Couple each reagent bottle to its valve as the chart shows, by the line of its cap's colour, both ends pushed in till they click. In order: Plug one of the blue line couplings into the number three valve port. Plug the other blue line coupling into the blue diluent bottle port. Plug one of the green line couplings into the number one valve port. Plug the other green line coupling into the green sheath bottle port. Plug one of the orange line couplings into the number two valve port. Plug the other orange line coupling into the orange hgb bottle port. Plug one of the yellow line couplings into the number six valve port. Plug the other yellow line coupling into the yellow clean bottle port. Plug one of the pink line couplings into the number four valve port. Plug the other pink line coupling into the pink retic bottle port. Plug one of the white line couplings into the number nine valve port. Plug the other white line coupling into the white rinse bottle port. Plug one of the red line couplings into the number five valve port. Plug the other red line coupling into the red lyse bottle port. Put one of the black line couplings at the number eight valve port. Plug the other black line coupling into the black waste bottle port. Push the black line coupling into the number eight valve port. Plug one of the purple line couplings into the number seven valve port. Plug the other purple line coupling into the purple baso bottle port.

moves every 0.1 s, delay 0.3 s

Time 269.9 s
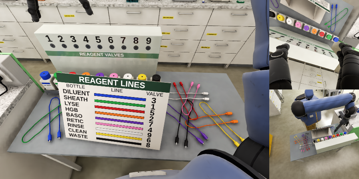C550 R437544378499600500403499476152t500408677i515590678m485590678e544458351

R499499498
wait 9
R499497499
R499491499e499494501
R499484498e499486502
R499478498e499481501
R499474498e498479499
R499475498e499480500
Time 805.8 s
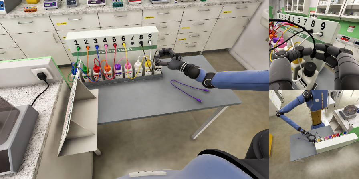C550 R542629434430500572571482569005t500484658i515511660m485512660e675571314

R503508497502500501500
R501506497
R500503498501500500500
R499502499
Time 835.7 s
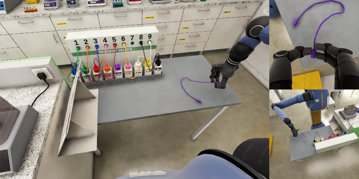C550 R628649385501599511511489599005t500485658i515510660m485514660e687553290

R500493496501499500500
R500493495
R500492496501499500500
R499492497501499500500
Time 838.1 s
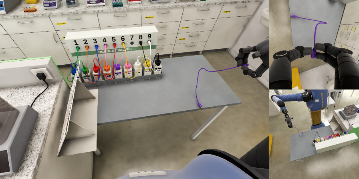C550 R633599370495586550482450585005t500485658i515510660m485514660e693542241

R502463501510488503500
R500467501506486502500
R499470501503485501500
R498473501502485500500e502504505
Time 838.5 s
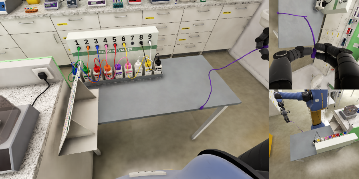C550 R634573368480570569472429564005t500485658i515510660m485514660e689543213

R496475501501485499500
R493475501501485499500
R489475502501485499500
R486476502501485498500
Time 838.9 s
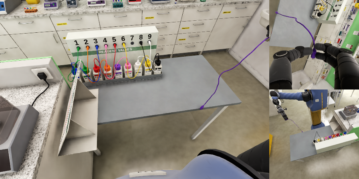C550 R634562368467568566460427555005t500485658i515510660m485514660e689544214

R482478502502485497500
R478482502503485495500
R475486502504485492500e504496524
R472491502506486490500e503497522
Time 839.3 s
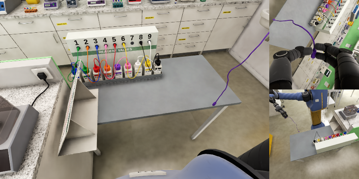C550 R628551368455568558446428543005t500485658i515510660m485514660e690541222

R468494502509485489500e502500520
R465494501510485490500
R462495501512485491500
R458495501513484491500
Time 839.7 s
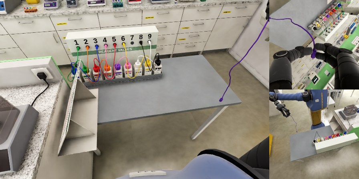C550 R617546369451570553429433523005t500485658i515510660m485514660e692539233

R456495501514484493500
R455496501515483495500
R455496501516483497500e501508503
R454495501517483499500e502511501
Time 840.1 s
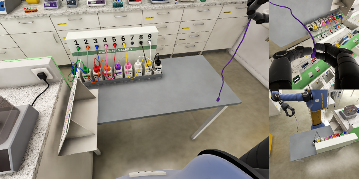C550 R600545371449567553418444493005t500485658i515510660m485514660e693540242

R455496501518482500500
R456496501518481502500
R455496501518481505500
R456496501517480507500
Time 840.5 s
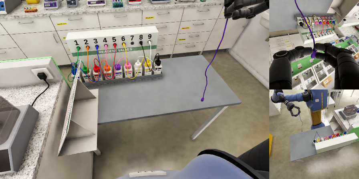C550 R580543372439557554421455459005t500485658i515510660m485514660e693543249

R459497502517480508500
R463497503516480510500
R465497503515479512500
R468497503514479513500
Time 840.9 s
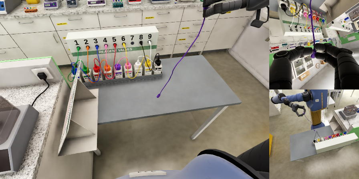C550 R560542373421540546441466427004t500486658i515510660m485514660e693545253

R472498503512481513500
R476499502509484512500
R478499501506488509500
R481498501503494505500
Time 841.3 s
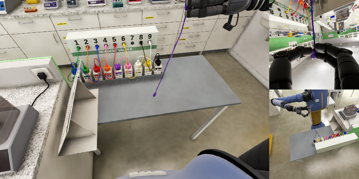C550 R544541375405518525471478407004t500486658i515510660m485514660e693547263

R484498500501498502500
R487498498501499501500
R490499498
R493499499
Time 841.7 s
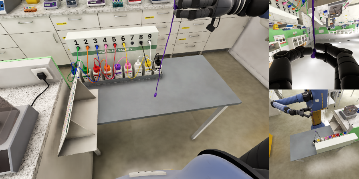C550 R535540375401507511488483402004t500486658i515510660m485514660e690549277

hold
hold
hold
hold
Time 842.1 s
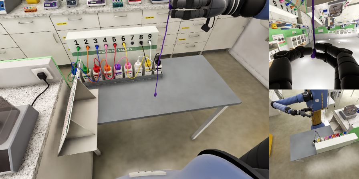C550 R532540375401506511488484402004t500486658i515510660m485514660e690549280

hold
hold
hold
R499499498
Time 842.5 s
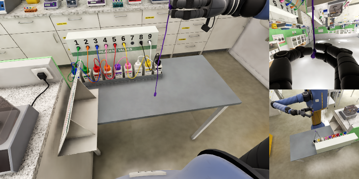C550 R532540375401506511488484402004t500486658i515510660m485514660e690549280

hold
hold
hold
R499502499
R499505499
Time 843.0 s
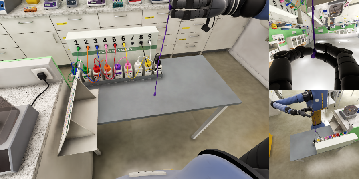C550 R532540375401506511488484402004t500486658i515510660m485514660e690549280

R499509498
R499513498
R499514498
R499512499
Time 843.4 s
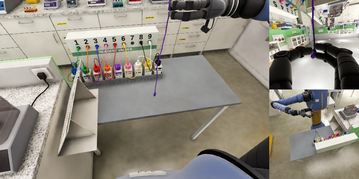C550 R532542376401506511488484402004t500486658i515510660m485514660e690549280

R499509499
R499507499
R499505498
R499505498
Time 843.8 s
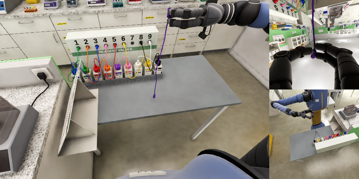C550 R532548375401506511488484402004t500486658i515510660m485514660e690549279

R499505499
R499504499
R499504499
R499505498
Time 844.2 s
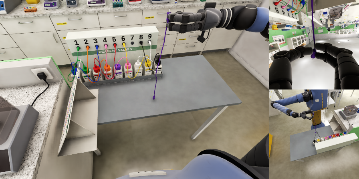C550 R532551375401506511488484402003t500486658i515510660m485514660e690549279

R499507498
R499509499
R498512501499502498500
R496516505498504495500
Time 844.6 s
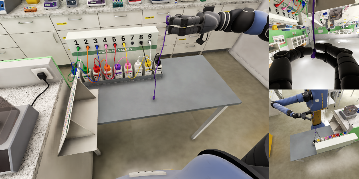C550 R532554375401506511488484402003t500486658i515510660m485514660e690549279

R493521510496507491500
R490525515494510487500
R488526519492513485500
R487527521490514484500
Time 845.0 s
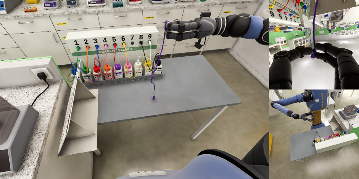C550 R531561378402511515483482403003t500486658i515510660m485514660e690550281

R487527522488515484500
R487527523487515484500e484503543
R486527524487514485500e480502549
R486527524486513486500e475501553
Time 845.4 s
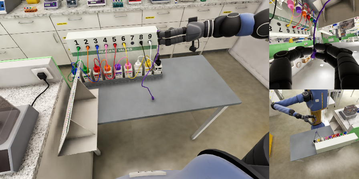C550 R527573386409531528464476410003t500486658i515510660m485514660e687551289

R485527524485513486500e470500558
R485524525485513486500
R484520525486511485500
R482515525487509484500
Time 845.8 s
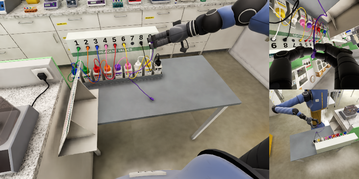C550 R522588397424555535442468425003t500486658i515510660m485514660e678553311

R482511524489508484500e451479556
R482508522489508484500e448468551
R483505522489507483500e445460547
R483505522489507483500e441454542
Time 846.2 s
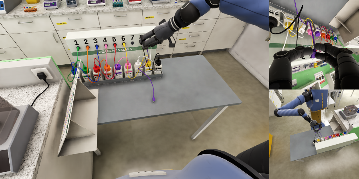C550 R516598409443576531425467443003t500486658i515510660m485514660e661551338

R483506522488508484500e439456537
R483506522488508485500e437462533
R483508524487508485500e431465531
R484511525487509486500e428475529
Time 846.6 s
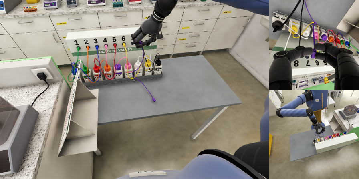C550 R510603419465591521413477457003t500486658i515510660m485514660e637534359

R486515522489508489500e438483522
R489520518493505493500e453484513
R494520513497502496500e469485506
R498518508500501498500e482491503
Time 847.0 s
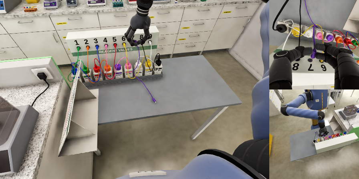C550 R504608430486599505405488472003t500486658i515510660m485514660e609520372

R499514505e490494501
R498510503e493496501
R498504501e495498501
hold
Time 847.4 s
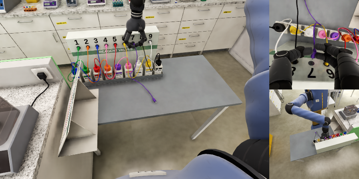C550 R502617436493600497403493477003t500486658i515510660m485514660e595513376

hold
hold
R500498499
R499497501t500515491i500486493m500486493e497498500
